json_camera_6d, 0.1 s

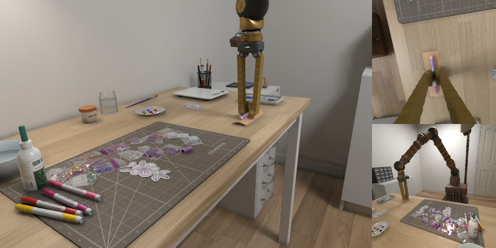R 209 -48 887, 4 95 32, -81 -15 57, 8. Camera 1030, -4 -95 -32
{"arm": {"position": [0.209, -0.048, 0.887], "rotation": [-0.590, 0.279, -0.757, -0.806, -0.155, 0.571], "gripper": 0.008}}

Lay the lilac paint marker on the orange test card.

{"arm": {"position": [0.210, -0.042, 0.889], "rotation": [-0.590, 0.282, -0.756, -0.806, -0.159, 0.570], "gripper": 0.007}}
